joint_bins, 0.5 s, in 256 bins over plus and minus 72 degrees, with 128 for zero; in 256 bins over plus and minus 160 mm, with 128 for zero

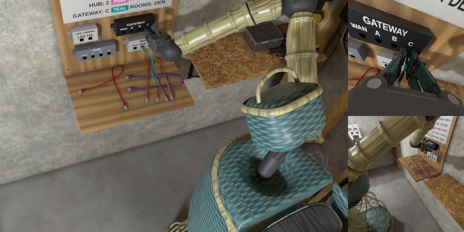R joints 127 22 44 113 40 61 119, 862 -54 1136, 89 -7 -45, -7 -100 0, 12. Torso joints 693. Base. Camera -175 521 2260, 45 -35 -82, -46 -88 12

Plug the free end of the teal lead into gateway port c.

126 127 128 127 124 131 131 0 128 128 128 128
